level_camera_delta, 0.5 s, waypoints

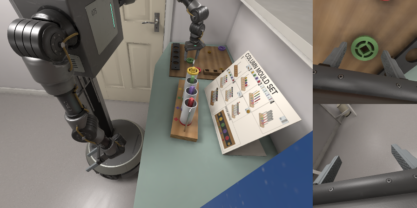R -374 900 347, -81 37 -46, -32 39 87, 110. L 264 587 987, 0 100 0, -97 0 -25, 76. Base. Camera 1487, 2 74 67, 100 -2 0

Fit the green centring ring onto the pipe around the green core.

R500500500 L500516500500500500500 B500500500
